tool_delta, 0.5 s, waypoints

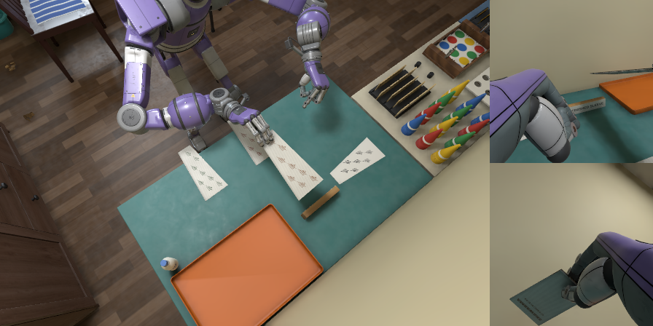R 75 792 384, 61 31 -73, 20 -95 -24, 0, tips 16 41 124, 20 55 125, 5 53 125, -13 50 121. L 208 832 532, -27 81 -53, -57 31 76, 0, tips 21 -44 80, 18 -48 124, 7 -44 74, -10 -40 66. Base. Camera 1021, 1 93 36, 100 -1 0

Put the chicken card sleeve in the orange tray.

R501500500t499512495i500490496m500493496r500499499 L500500500t500499500i500501500m500500500r500500500 B558442499
